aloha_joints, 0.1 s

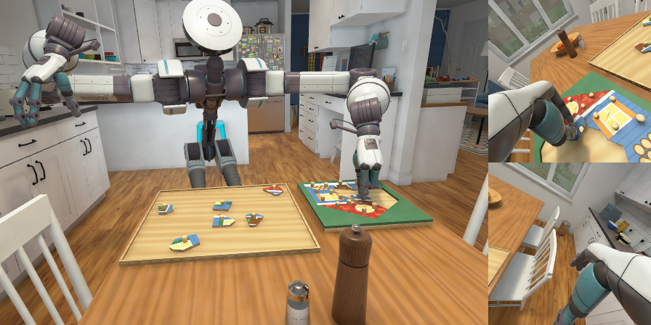R joints 118 100 -57 130 -105 93 -119, 519 -537 312, 0 0 -100, 82 -57 0, 119, tips 21 -14 152, 30 130 154, 6 130 155. L joints 124 64 -99 105 72 -47 25, 786 297 49, -1 0 -100, -92 39 1, 0, tips 21 -44 153, 25 -71 155, 9 -56 78. Torso joints 296. Base. Camera 1424 -269 407, -91 28 -31, 30 95 -4
[2.171, 1.110, -1.720, 1.832, 1.263, -0.819, 0.443, 0.00, 0.021, -0.044, 0.153, 0.025, -0.071, 0.155, 0.009, -0.056, 0.078, 2.062, 1.741, -0.988, 2.261, -1.840, 1.617, -2.070, 1.00, 0.021, -0.014, 0.152, 0.030, 0.130, 0.154, 0.006, 0.130, 0.155, 0.296, 0.000, 0.000, 0.000]

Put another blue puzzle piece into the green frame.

[2.164, 1.109, -1.721, 1.833, 1.253, -0.814, 0.448, 0.00, 0.023, -0.053, 0.150, 0.026, -0.062, 0.152, 0.009, -0.056, 0.078, 2.063, 1.741, -0.988, 2.261, -1.840, 1.617, -2.070, 1.00, 0.021, -0.014, 0.152, 0.030, 0.130, 0.154, 0.006, 0.130, 0.155, 0.296, 0.000, 0.000, 0.000]
